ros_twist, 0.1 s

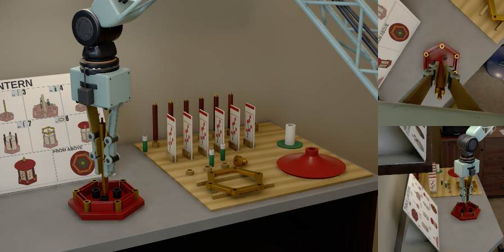R 782 422 109, 3 -1 -100, -87 -49 -2, 15. Camera -580 852 675, 86 -41 -31, -44 -90 0

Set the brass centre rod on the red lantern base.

twist: {linear: {x: -0.001, y: 0.003, z: -0.001}, angular: {x: 0.03, y: 0.03, z: -1.54}}
gripper: {position: 0.000}
